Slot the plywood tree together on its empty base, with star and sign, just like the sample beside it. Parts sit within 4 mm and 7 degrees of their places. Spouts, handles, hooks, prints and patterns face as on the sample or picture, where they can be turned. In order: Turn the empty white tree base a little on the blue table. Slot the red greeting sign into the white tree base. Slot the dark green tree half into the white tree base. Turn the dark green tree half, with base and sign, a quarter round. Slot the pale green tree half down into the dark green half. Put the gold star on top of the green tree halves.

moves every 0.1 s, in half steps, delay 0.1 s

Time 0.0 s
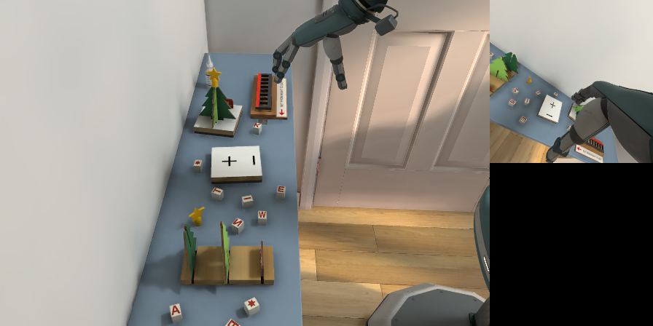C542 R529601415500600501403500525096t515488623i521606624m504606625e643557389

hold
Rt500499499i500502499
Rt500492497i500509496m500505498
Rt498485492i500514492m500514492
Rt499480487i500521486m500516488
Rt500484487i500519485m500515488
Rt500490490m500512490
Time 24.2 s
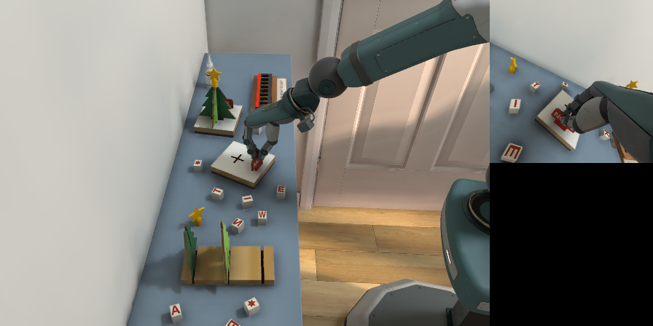C542 R506651421491599491409495541000t517540624i521553625m505552625e613559396

R503502497
hold
R500502500
R498502501
R498504501
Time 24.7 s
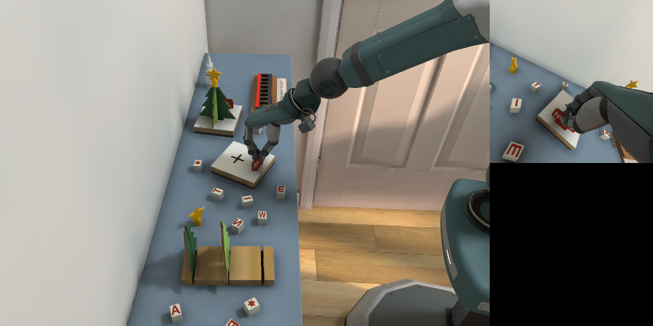C542 R506651421491599491409495541000t517540624i521553625m505552625e614559396

R500506500
R500508500
R500510500
R501512502
R501512502
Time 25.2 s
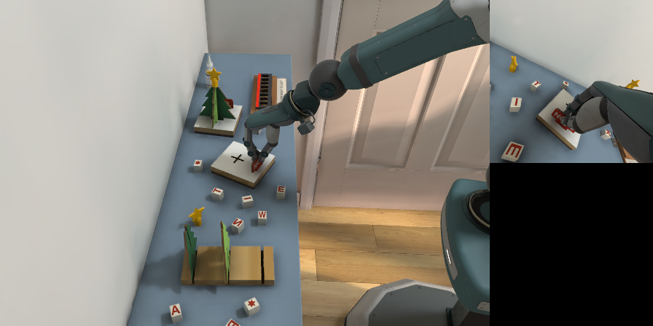C542 R506653421491599491409495541000t517540624i521553625m505552625e613559397

R501512502t503535481i498479489m500484490
R501510502
R500506500
hold
R500500500
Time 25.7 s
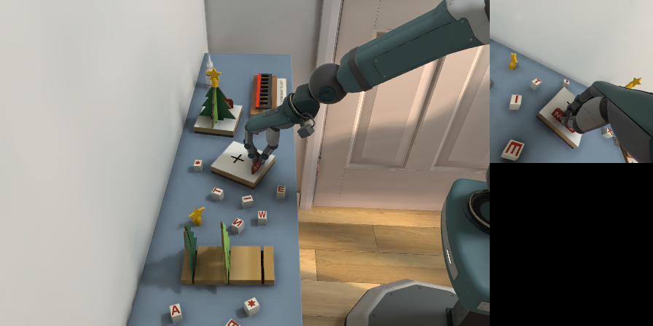C542 R506655421491599491409495541000t516541624i521554625m504552625e612559397

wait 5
Rt501520492i499487495m500491495
Rt500502500i500499500m500499500
Rt500498500i500502500m500502500
Rt500497500i501504500m501504500
Rt500492500i500509500m500511500
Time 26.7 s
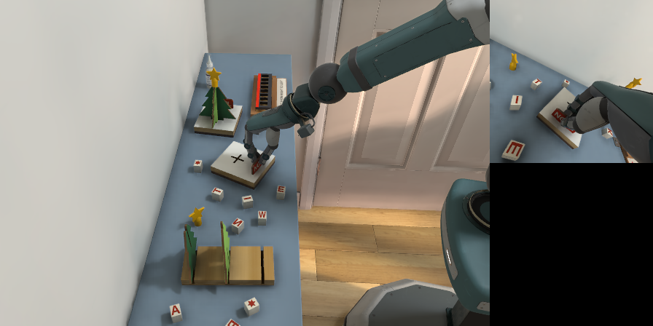C542 R506654421491599491409495541002t516538625i520556625m504554625e612559397

Rt500485500i500516500m500516500
Rt500488500i500510500m500512500
Rt500493500m500506500
Ri501500500m500501500
hold
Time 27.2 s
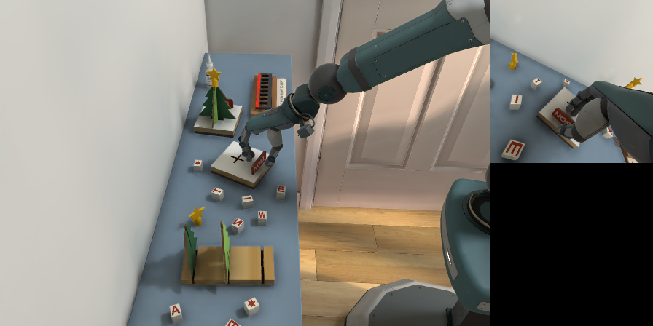C542 R506655421491599491409495541030t515524625i521569625m504569625e612559397

R500498500
R500492500
R499482498
R496470493500498500500
R489464478500496500500
R479462456498492501500
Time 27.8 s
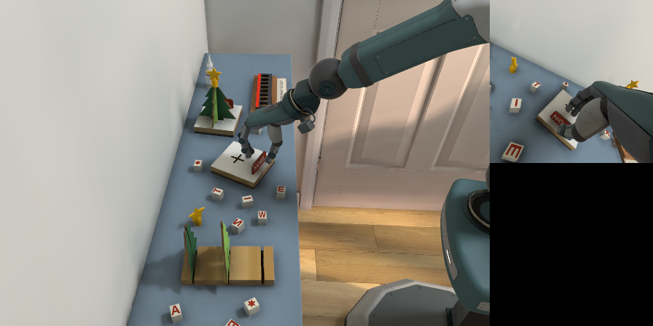C542 R506651420491599491409495541030t515524625i521569625m504569625e614559396

R467466437498488501500
R458470419498484499500
R454474407496484499500
R453474403496484501500
R451472402496484501500
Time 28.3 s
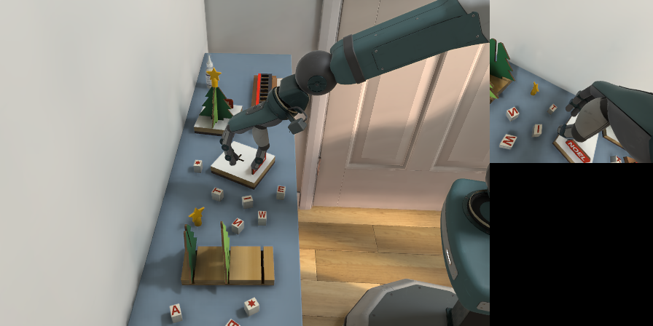C542 R497642403492599488405497530030t515524625i521569625m504569625e611560394

R450474400496484499500
R452474399496484499500
R455474401496486501500
R456474405496488501500
R455478409496488499500
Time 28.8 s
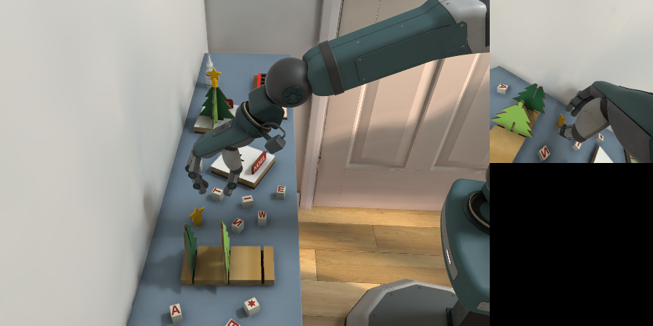C542 R484634377495599484401497515030t515524625i521569625m504569625e601563390

R463488421498490499500
R473500443498494501500
R486506465498496501500
R495508483
R498508494
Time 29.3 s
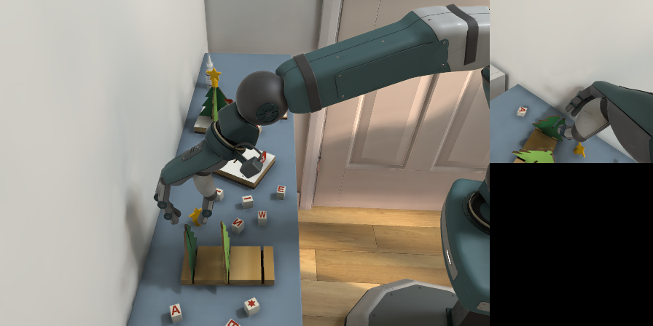C542 R475632359497598481400499508030t515524625i521569625m504569625e592567385

hold
hold
hold
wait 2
R500506500
R500514500
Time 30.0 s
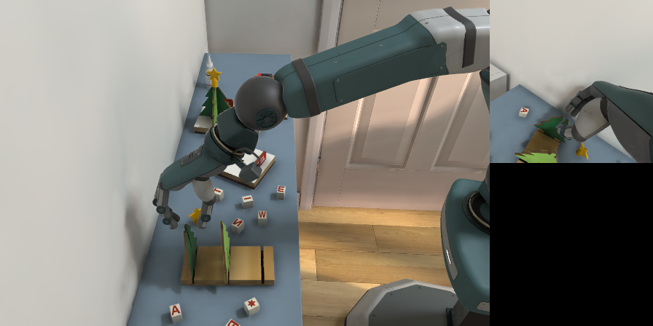C542 R475633358497598481400499507030t515524625i521569625m504569625e591567385

R500524500
R500528500498502501500
R500530500
R500532500
R500532500
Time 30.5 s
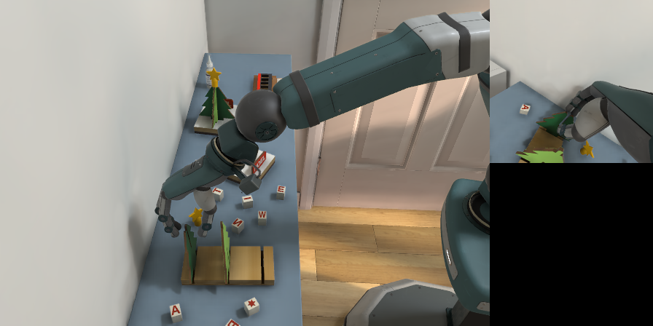C542 R475639358497598480400498508030t515524625i521569625m504569625e590568384

R500532500
R500532500
R500530500
R500524500
R500516500
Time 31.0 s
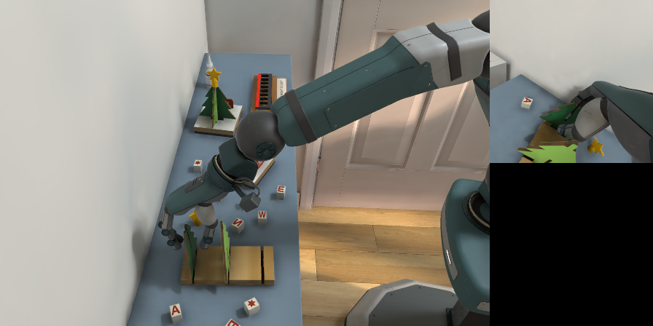C542 R475648358497598480400499508030t515524625i521569625m504569625e588569384

R501508502
hold
R500500500
Rt500506500i500496500m500495500
hold
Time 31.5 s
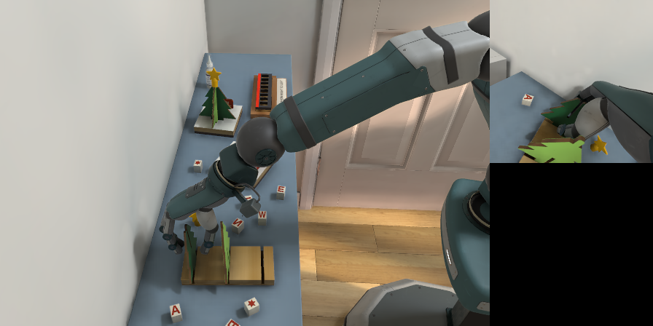C542 R475651358497598480400499508029t515524625i521569625m504569625e587570384

Rt500506500i500496500m500495500
Rt500505500i500496500m500495500
Rt499505500i500496500m500495500
Rt499505500i500496500m500495500
Rt500505500i500496500m500495500
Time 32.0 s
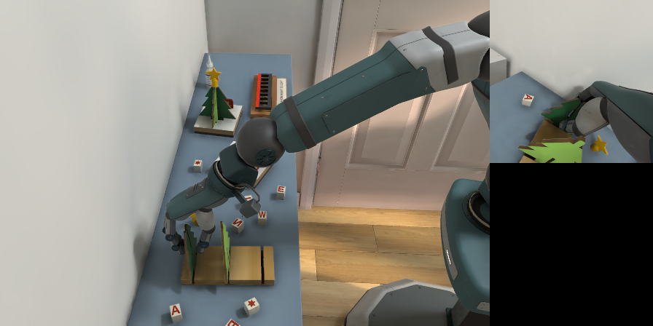C542 R475651358497598480400498508013t515533625i521562625m504560625e587570384

Rt500505500i500496500m500495500
Rt500505500i500496500m500495500
Rt500506500i500495500m500494500
Rt500501499i500495500m500499499
Ri500495500m500500499
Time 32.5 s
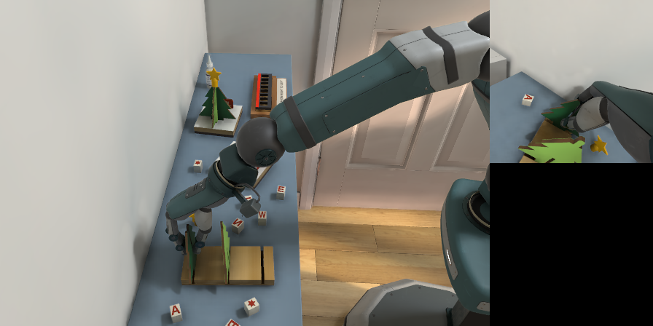C542 R475650358497598480400498508002t515538625i521556625m504555627e587570384

Rt501509497i499497499m500495498
Rt502524491i499489494m501490496
Rt504536483i498481490m501486494
Rt505539479i498477488m501485492
hold
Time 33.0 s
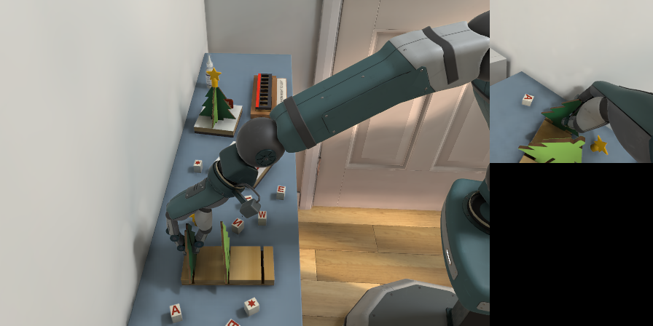C542 R475651358497598480400498508000t515541624i522554625m504554626e587570384

Rt505537480
Rm502484491
hold
hold
R501494502
R501486502
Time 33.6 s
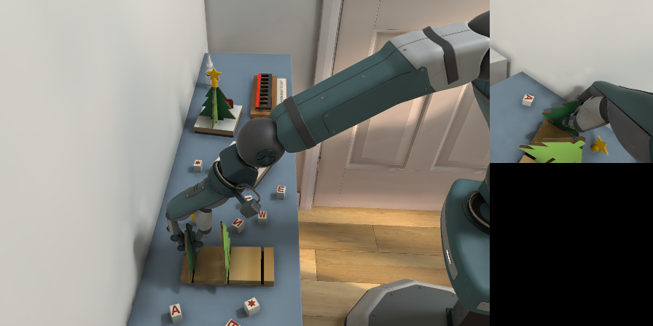C542 R475651358497598480400498508000t514541624i521553625m501554626e587570384

R501478502
R501474502
R500478500
R500484500
R500492500
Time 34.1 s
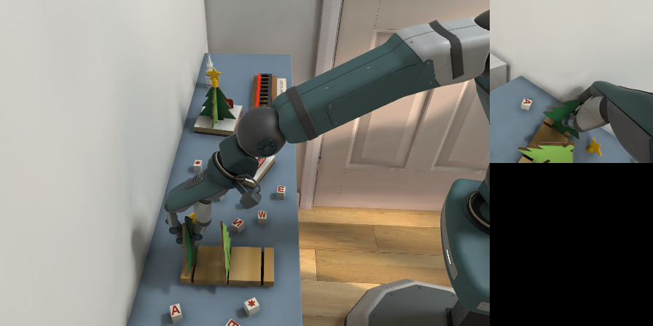C542 R475645358497598480400498508000t515541624i521554625m501553625e589569384

hold
hold
Rt505537479i498476487
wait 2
R503494512500502500500
R508488527500504500500
R514480550502506501500
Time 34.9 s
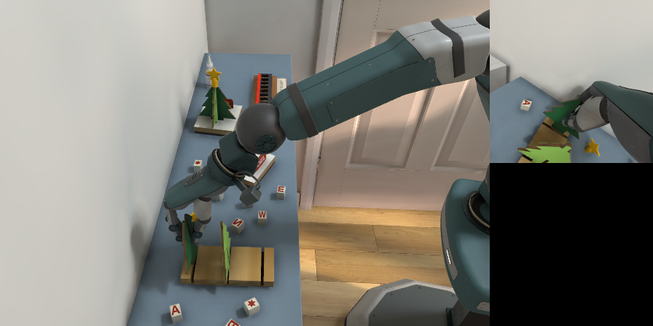C542 R475644359497598480400499509000t515541624i521554625m501553625e590568385

R520474569502508501500
R523470587502512501500
R526474597502514501500
R527484600504514501500t504537480
R528492604504514501500
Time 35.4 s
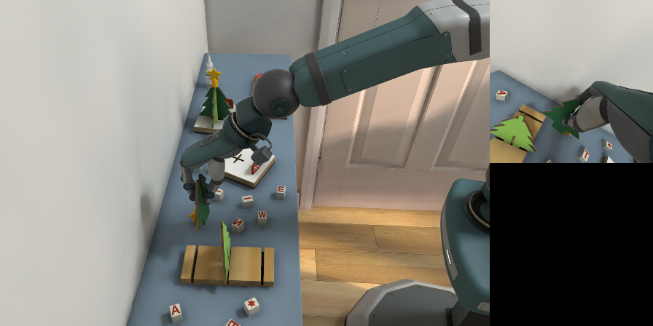C542 R480637378493598483402497518000t515541624i521554625m501553625e598564390

R529496606504516501500
R529500606504516501500
R529508606504516501500
R528514604504516501500
R526520599504516501500
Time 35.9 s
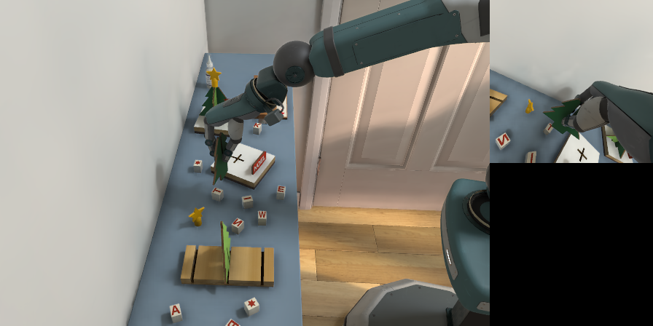C542 R488637406490599487405495532000t515541625i521554625m501553625e605561395

R524524589504514501500
R518524568504510501500
R514524548502508499500
R508520527502504499500t503537479i498476486m504485491
R503514510
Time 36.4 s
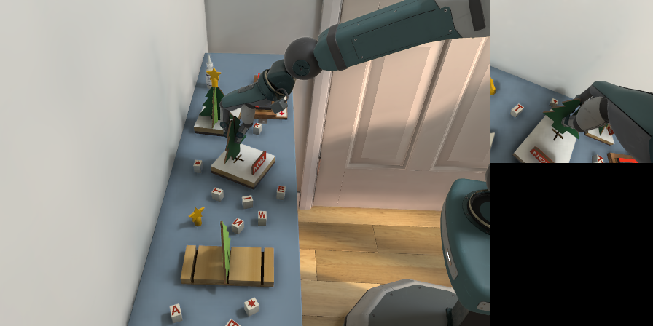C542 R493643426488599491410493543000t515541625i521554625m501553625e606561399

hold
R501502502i498476487m501486493
hold
hold
Rt503537480m503484491
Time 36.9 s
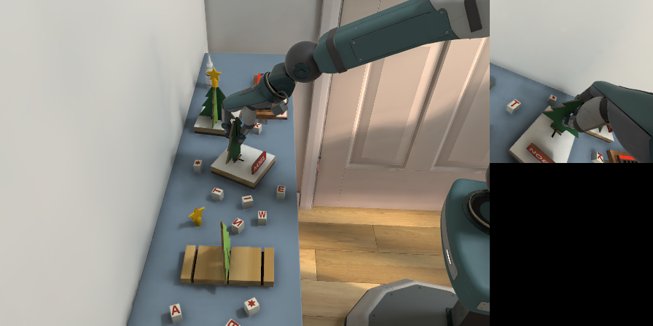C542 R494645427488599492410493543000t514541624i521553625m502553626e605561399

hold
hold
R501500502498504501500
R501502504496506499500m501485492
R502502506496506499500
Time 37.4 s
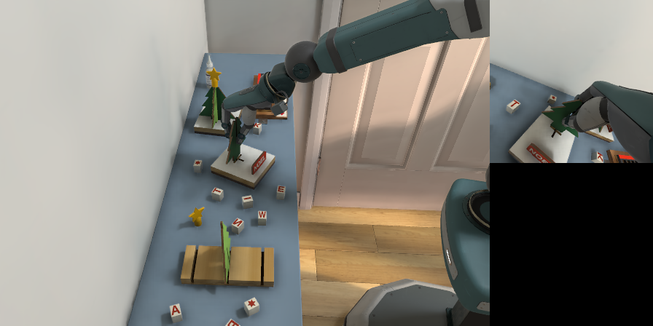C542 R494645427488599491410493544000t514541624i521553625m504554626e606561399

R502502506496506501500
R503502503496504501500
hold
R500500500
R500500500500500500500
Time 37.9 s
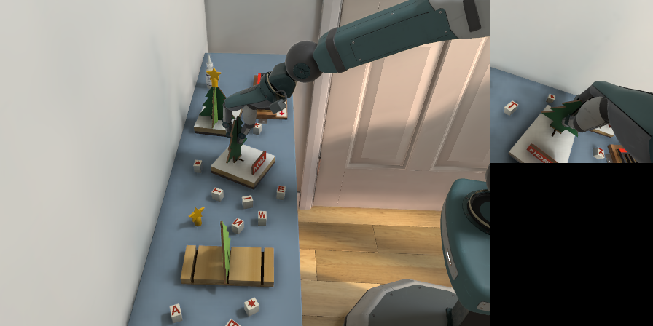C542 R494646428487599489412494548000t514541624i521553625m505554626e605562399

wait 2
R501500502498504501500
R501500504496506499500
R502500506494508500500
R502500506494508502500t504536480
R501500504498504501500
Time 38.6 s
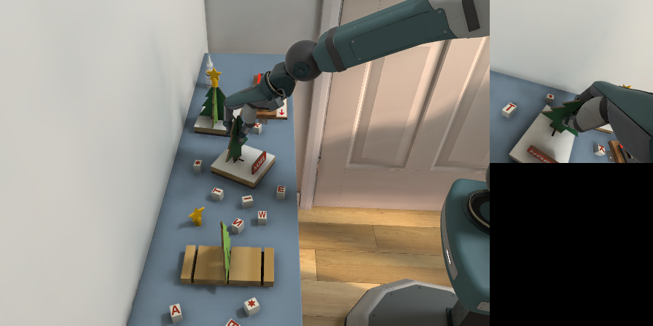C542 R494646429487598486415496552000t514541624i521553625m505554626e605562400

hold
hold
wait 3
R500504500
hold
R498504501
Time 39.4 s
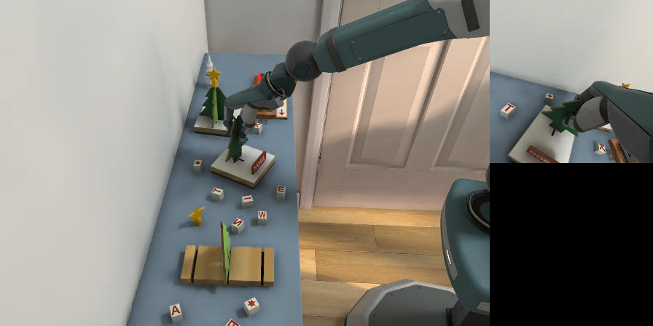C542 R494646429486598485415496553000t514541624i521553625m505554626e605562400

hold
R500502500
R504500499
R506500498
hold
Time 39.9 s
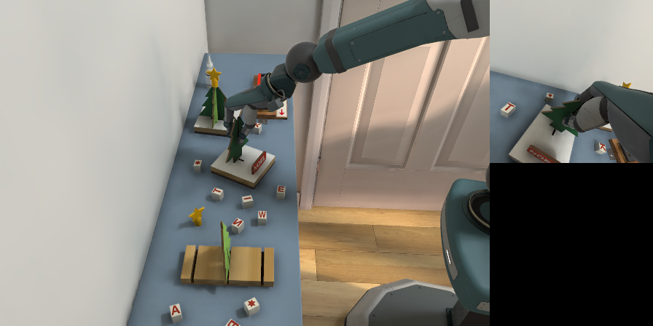C542 R495647429486598485415496553000t514541624i521553625m505554626e605562400

R498502501t505536480m501484491
R496502501
R494502502
Rm504484490
R502502501
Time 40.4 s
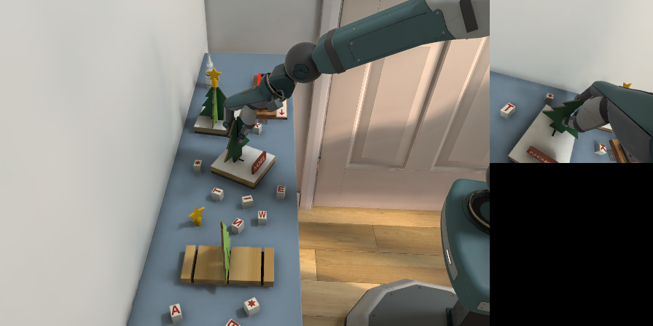C542 R494647429486598485415496553000t515541625i521553625m501553626e605562400

R506504498
Rm500486492
hold
hold
R498504501t504537480m496487493
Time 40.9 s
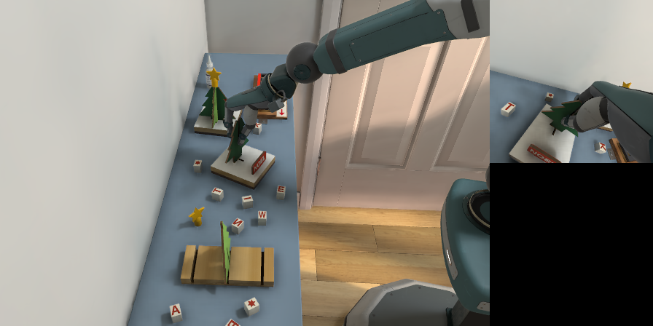C542 R495647429486598485415496553000t515540625i521553625m509553626e605562400

R498506501
R498508501
R500508500i498477487m500485492
R500510500
R500512500
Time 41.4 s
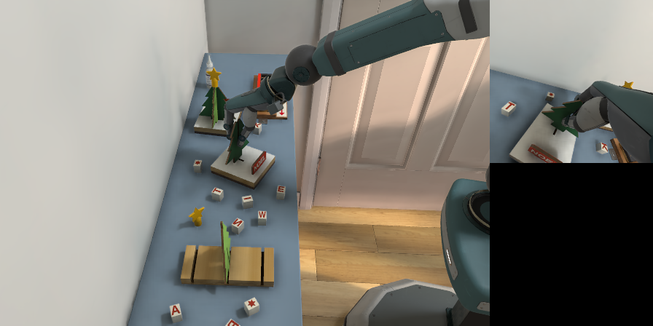C542 R494648429486598485415496553000t514541625i521553625m501553626e604562400

R500516500m504484491
R500518500
R501498502500500500500
Rm500486492
hold
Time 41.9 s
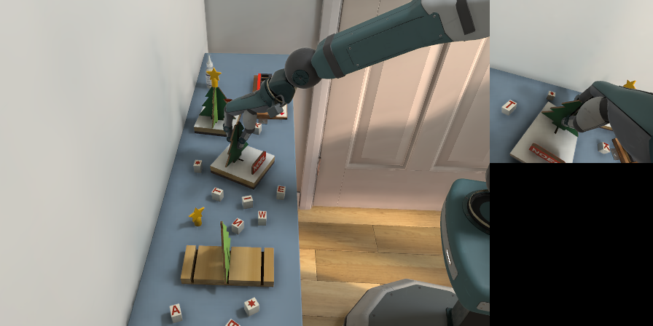C542 R494649429486598485415496553000t515540625i521553625m507553626e604562400

hold
hold
hold
R501502502
R501506502
R502508499
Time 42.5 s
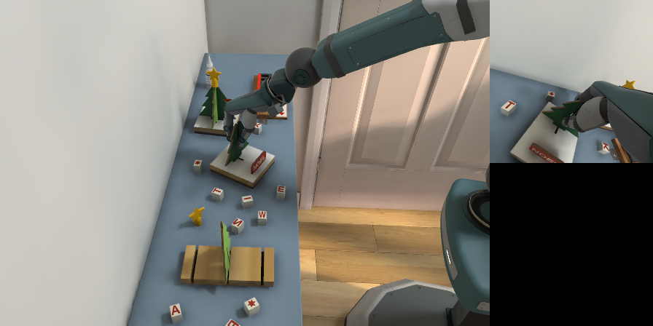C542 R494650429486598485415496553000t514541625i521553625m503553626e604562400

R501508498
R500512500499500498500
R500512500
hold
hold
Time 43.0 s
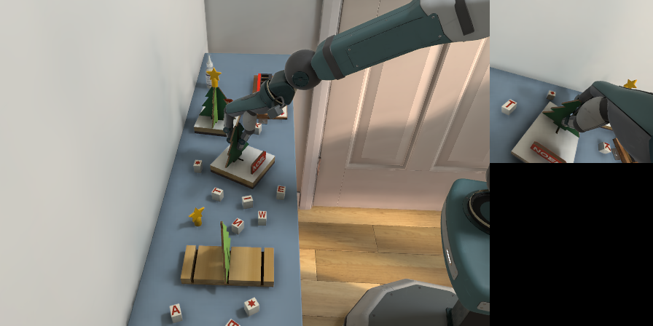C542 R494650429486598485415496553000t514541625i521553625m503553625e603562400

R500510500
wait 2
R498500501500500500500
hold
R500502500
hold
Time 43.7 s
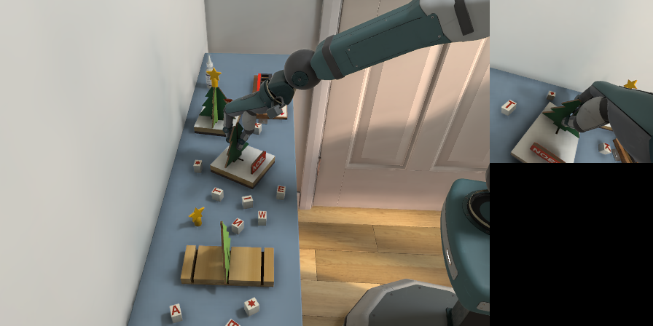C542 R494650429486598485415496553000t514541625i521553625m503553625e603562400

hold
hold
R500500500
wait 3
Rt505532484i499480490m502487494
Rt502514495i499491497m501495498
Rt500499500i500501500m499500500
Rt500497500i501502500m497502500
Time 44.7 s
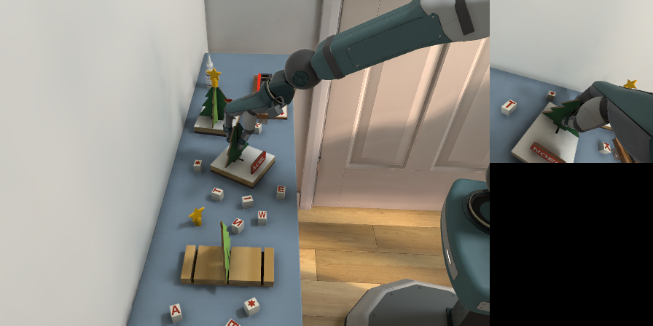C542 R494650429486598485415496553000t515540625i520554625m505554626e603562400

Rt500496499i501504499m499504499
Rt500486499i500515500m500512500
Rt500485499i500517500m500515499
Rt500490500i500509501m501510500
hold
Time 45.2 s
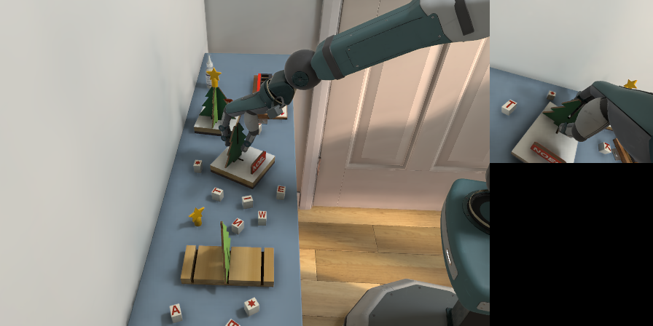C542 R494650429486598485415496553028t514526624i521569625m503567625e603562400

hold
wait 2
R502498499
R502484499
R502466499
R500454500
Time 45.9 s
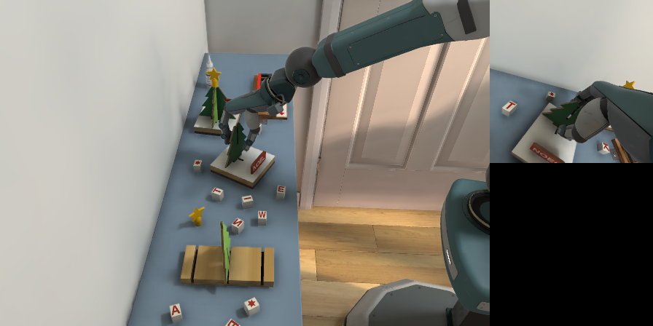C542 R494648429486598485415496553030t515524624i521569626m504569626e604562400

R500448500
R500448500498502499500
R500452500493508498500
R498460501486516496500
R496466499477524492500
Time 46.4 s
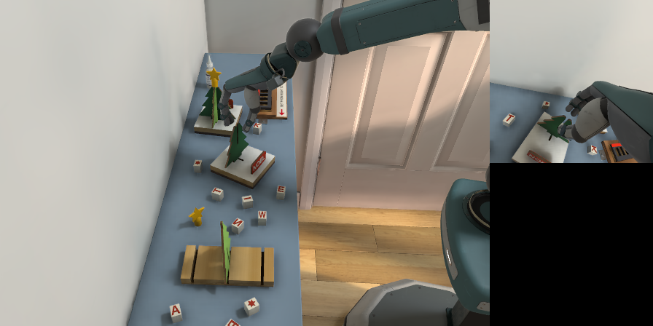C542 R494635428486597482417499556030t515524624i521569626m504569626e608561399

R495472497472532489500
R495476497469538488500
R495480497469540488500
R494480495469542486500
R494480493471544486500
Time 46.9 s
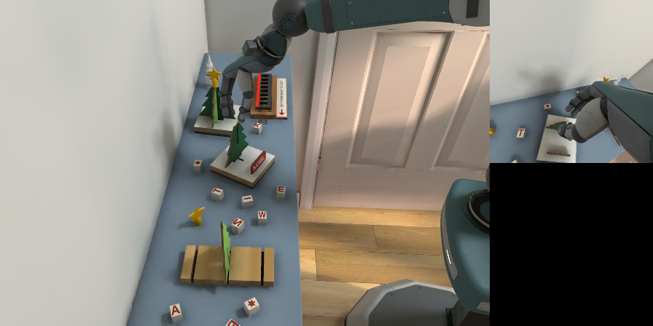C542 R493627427487591461441525577030t515524624i521569626m504569626e604562400

R494484493473544485500
R493488490475544484500
R491494484476544482500
R489500482478544481500
R489506482480546481500
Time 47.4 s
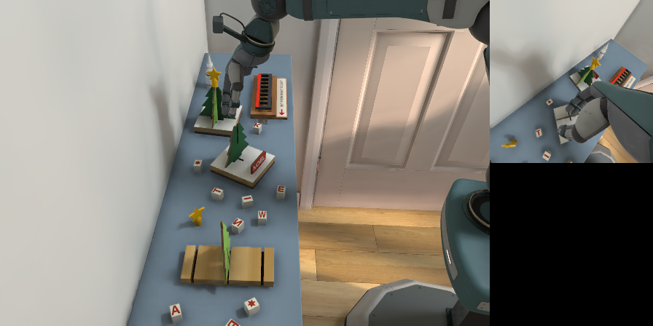C542 R491624423480582446482551584030t515524624i521569626m504569626e596565402

R491510482484546480500
R491514482486546479500
R492518486488544481500
R492518488493540481500
R495512491494530485500
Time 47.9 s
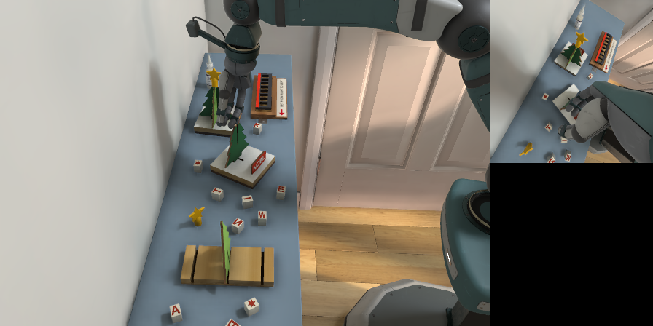C542 R488627419471579446528561574030t515524624i521569626m504569626e586571403

R498508494497520490500
R499504496499510496500
hold
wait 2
Rt502501500i500503500
Rt522510499i501518501m500510502
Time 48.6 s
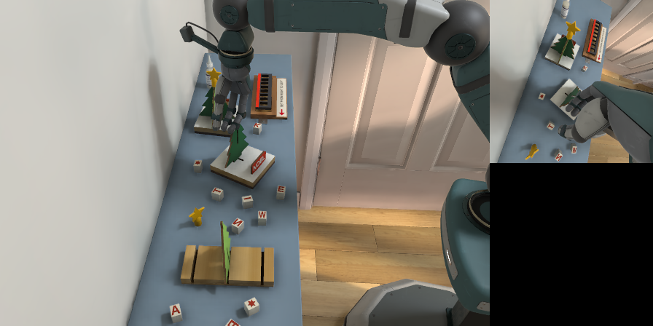C542 R487629418469580448541560569030t515524624i521569626m504569626e582574403

Rt545530489i503542495m499530504
Rt549549473i505561479m500560494
Rt528560459i505554472m500569477
Rt499554458i503532478m501550474
Rt486534474i501512489
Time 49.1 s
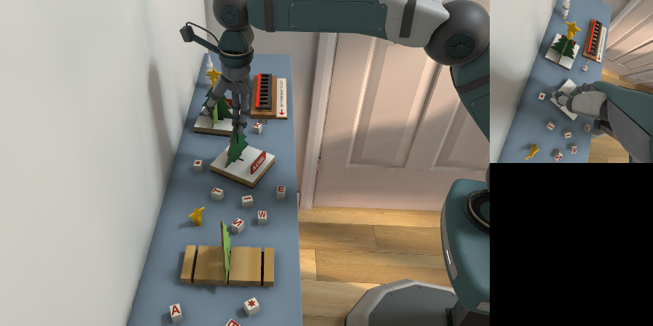C542 R487629418469580448541560569044t571570600i525630610m504628622e582574403

Rt492512490i500502498
Rt495503499i499487508m500495504
Rt502497502i497464514m500473515
Rt502496504i497448506m500448513
Rt504496503i498456496m500446501
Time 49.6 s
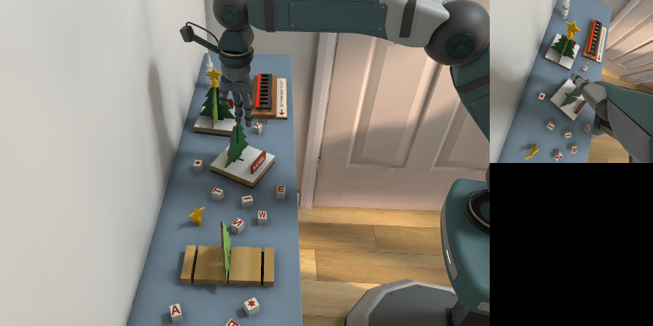C542 R487629418469580448541560569017t559602576i525626609m505641612e582574403

Rt504496502i499477494m500465495
Ri500491496
Rt502498501m500494497
Rm500496497
hold
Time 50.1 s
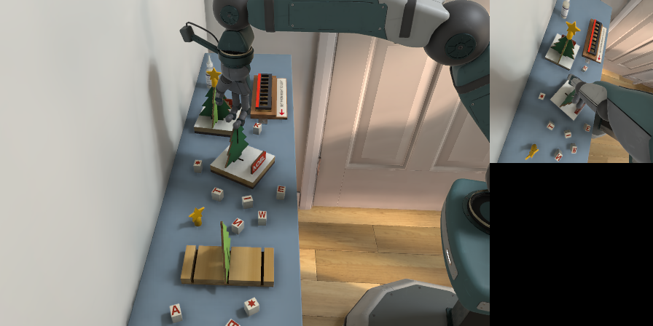C542 R487629418469580448541560569000t564596579i523581606m505587613e582574403

hold
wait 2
R500506500
R501512502
R501522502
R501530502
